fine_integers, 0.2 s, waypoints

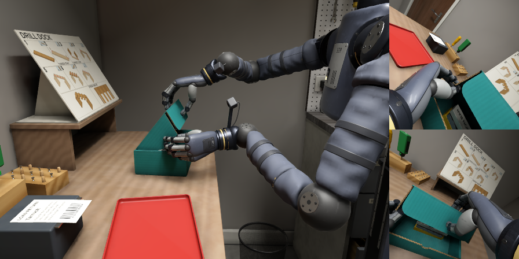R 573 -45 155, 34 13 -93, 94 6 35, 40, tips 16 22 124, 21 75 125, 4 77 125, -12 74 121, -27 76 109. L 558 86 91, 95 -28 -12, -27 -96 3, 0, tips 18 -40 124, 21 -54 125, 4 -55 126, -12 -54 121, -15 -51 107. Base. Camera 333 835 339, 19 -94 -27, -98 -20 0
57301,-4500,15458,19839,21640,4867,3964,1566,2153,12377,2082,7501,12501,420,7733,12509,-1247,7416,12142,-2706,7591,10905,55839,8605,9063,21923,-2822,19357,0,1828,-3976,12432,2106,-5430,12506,386,-5492,12563,-1221,-5373,12132,-1468,-5097,10725,0,0,0

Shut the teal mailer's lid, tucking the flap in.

57697,-4481,14888,19427,21253,5556,3322,1566,2553,12377,2082,7201,12501,419,7500,12506,-1247,7016,12142,-2706,7191,10905,55908,8480,8040,22008,-2779,19144,11,1984,-5385,11928,2023,-4804,12282,418,-4992,12342,-1228,-5326,12113,-3170,-5297,10925,0,2,0
